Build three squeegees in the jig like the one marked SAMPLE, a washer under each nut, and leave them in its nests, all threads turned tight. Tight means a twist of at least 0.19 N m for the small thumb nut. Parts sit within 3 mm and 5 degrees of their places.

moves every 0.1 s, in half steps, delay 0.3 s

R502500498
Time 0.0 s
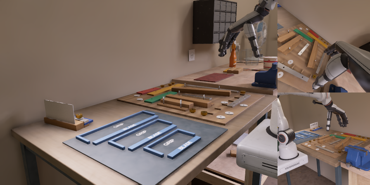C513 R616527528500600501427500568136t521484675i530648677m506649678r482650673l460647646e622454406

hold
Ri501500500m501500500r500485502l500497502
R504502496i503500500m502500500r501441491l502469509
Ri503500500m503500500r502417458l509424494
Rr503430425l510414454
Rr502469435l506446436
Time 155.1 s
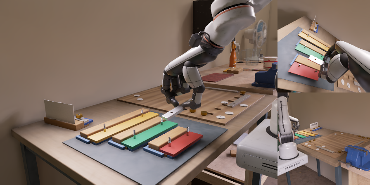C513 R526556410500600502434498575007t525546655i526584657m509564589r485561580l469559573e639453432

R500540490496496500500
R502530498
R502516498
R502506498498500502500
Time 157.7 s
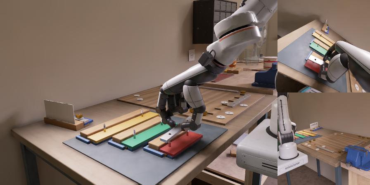C513 R524566403493600493428500569007t525546655i526584657m509564589r485561580l469559573e637453431

R504508500500500502500
R504510498
R504510496500500500500
R502510498
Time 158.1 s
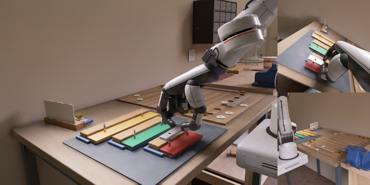C513 R524567403490599489428500570007t525546655i526584657m509564589r485561580l469559573e639453432

R502510498
R504506498
hold
hold
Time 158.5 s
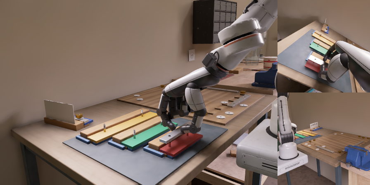C513 R524569403489599489428500570007t525546655i526584657m509564589r485561580l469559573e638453431

hold
R504508498
R504516498t501507497i501494497
R504518498t500502499i500498499
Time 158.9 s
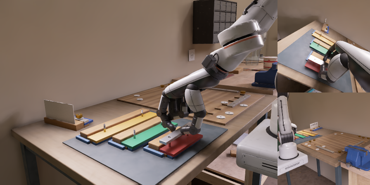C513 R524570403489599489428500570007t525546655i526584657m509564589r485561580l469559573e638453431

R504516498500498500500t500499500i500501500
R506510498t500498500
Rt500497500i500503500
Rt500495500i499507500m500499505r500499502l501498503
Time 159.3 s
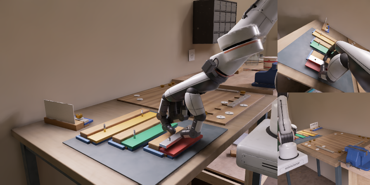C513 R524573403489599489428500569007t525546655i526584657m509564589r485561580l469559573e636453430

Rt500497500m500499508r500500505l500499505
Rm500499508r500498505l500499504
Rm499500508r501495506l501498508
R502494498502500498500m499499507r500497506
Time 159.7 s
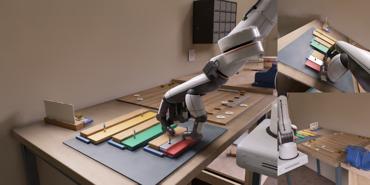C513 R524573403489599489428500569014t525542655i525591657m509563594r485560583l469558575e636453430

R502482498504500496500m500499506r500498505l501499505
R502464496506500494500m500500503r500500503l501500502
R502448498508502490500m500500502r500500503
R506442508511504488500
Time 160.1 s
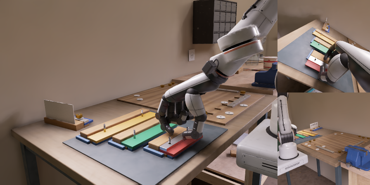C513 R524571403491599491428500569014t525541655i525592657m509562603r486556590l469556583e636453430

R509442522511508488500t500499500i500501500r500501502l500500501
R518456547508518490500m500500501
R527472573504526494500
R536488596502532496500
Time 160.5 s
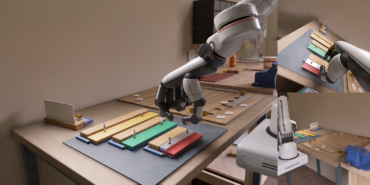C513 R525559406497600497430500572014t525541655i525592657m509562605r486556593l470556584e638453432

R541496610502536498500
R541500616504540500500
R541500616504540500500
R543500616504540498500
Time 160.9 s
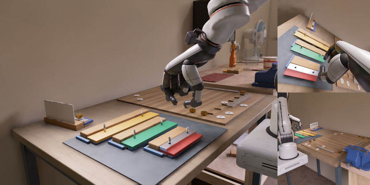C513 R531555426500600498448502586016t525541655i525593657m509562605r486557594l470556585e647455432

R543500616504540500500
R543500618506540500500
R543500618506540498500
R541502618506540498500
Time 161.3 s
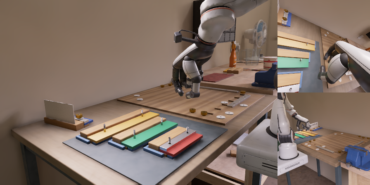C513 R539555451500600497475502597016t525541655i525593657m509562606r486557594l470556585e653456427

R543502618506542500500
R543500618506542500500
R543500618506540498500
R545500616506536498500
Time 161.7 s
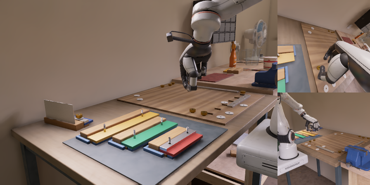C513 R547555477500600498504502600016t525541655i525593657m509562606r486557594l470556585e650455419

R551500614506534498500
R557500611506530498500
R563500611506526498500
R567500609506522498500
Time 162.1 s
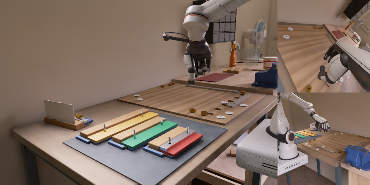C513 R556555502500600498531502595016t525541655i525593657m509562606r486557594l470556585e638453418

R569500607504520498500
R572502605504520498500
R572502603506520498500
R570500603506518498500
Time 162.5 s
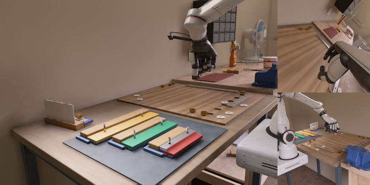C513 R569555525500600498546502589016t525541655i525593657m509562606r486557594l470556585e629452422

R570500603504518498500
R570504603504518498500
R566508597504518498500
R555520580504516498500
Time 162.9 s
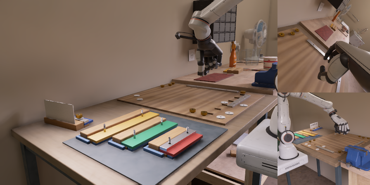C513 R583555548499600498558502581016t525541655i525593657m509562606r486557594l470556585e622452432

R541534560504512498500
R526548535
R515558517
R508554504504502498500
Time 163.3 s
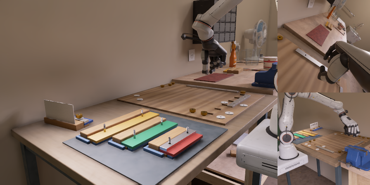C513 R595559566499600498567502574016t525541655i525593657m509562606r486557594l470556585e617455446

R504546498
R502530496
R502516498
hold
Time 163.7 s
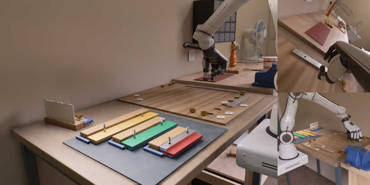C513 R596570568500600499568501573016t525541655i525593657m509562606r486557594l470556585e615457452

hold
hold
hold
hold
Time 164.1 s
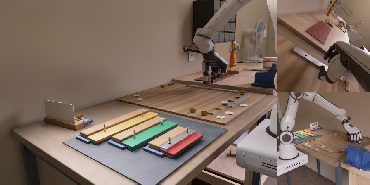C513 R596572568500600500568500573016t525541655i525593657m509562606r486557594l470556585e615457453

R500500498
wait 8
R502510496
R502520496
R502528498
R502526498
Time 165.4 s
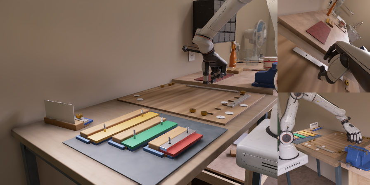C513 R596572568500600500568500573016t525541655i525593657m509562606r486557594l470556585e615457453

R502520498
R502514498
hold
hold
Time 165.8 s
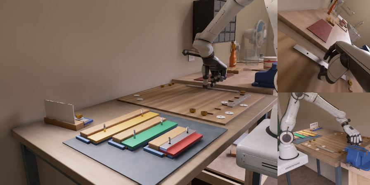C513 R596578568500600500568500573016t525541655i525593657m509562606r486557594l470556585e614458455

R502500498500500502500
Rt500506500i500494500
hold
Ri500494500
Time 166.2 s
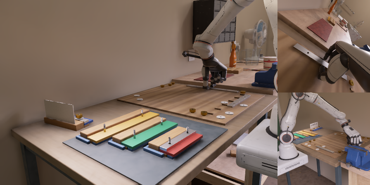C513 R596579568500600500568500573016t525541655i525593657m509562606r486557594l470556585e614459456

Ri501494500
Rt500501500i500498500
Rt500502500i500500499
Rt500500499i500497498l501500499
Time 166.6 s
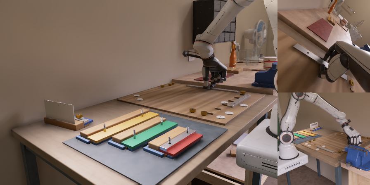C513 R596578568500600500568501573007t525546655i525586658m509562605r486557594l470556585e614459456

Rt500501498i501494497m500500497r500501497l501500497
Rm500499495r500500496l501500496
Rt500503499i501495499r500500496l500500496
Rm500500496r500501496l500501497
Rm500501497l500501498
hold
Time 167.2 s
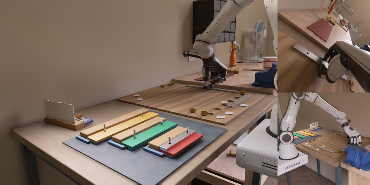C513 R596578568500600500568501573006t524546654i526584656m509561601r486557590l470556581e614459456

R500500498l500500499
R500496498
R502488498
R502474498t501505498i501495498m500500499r499500499
R502458498
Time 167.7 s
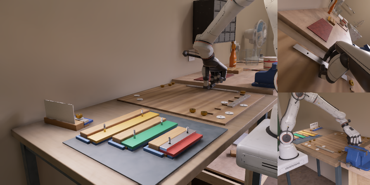C513 R596578568500600499568501573006t524546654i526584657m509562598r486558587l469557579e614458456

R502440498t501507498i501494498m500500497r500501497l501501498
R498430492500498500500
R491428486500494498500t501508497i501493497m500501496r500501497l501501497
R475440471500490498500t501509497i501491496m500501497r499501497
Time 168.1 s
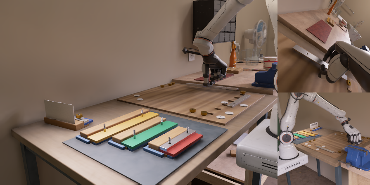C513 R596571568500600500568500573006t525546655i526584657m509562597r486558586l469557578e615457452

R458456450500484500500t501509496i501490495m500501497r499501497l500501498
R443476429500476500500
R430490413500470500500t501510495m500501497r500502497l500501498
R420498404498468502500
